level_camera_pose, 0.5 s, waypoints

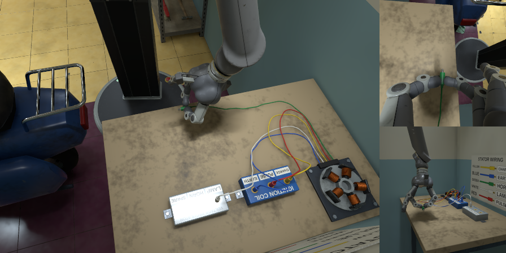R 11 604 394, -43 90 0, -18 -8 98, 4, tips 0 -15 158, 30 94 176, 0 12 161, -30 92 177. Camera 674, 4 88 48, 100 -4 0
R503651348457590500482492598004t500500500i500500500m500500500r500500500

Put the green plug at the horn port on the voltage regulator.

R504641328503600495501505600000t500515490i500499500m500475483r500502499
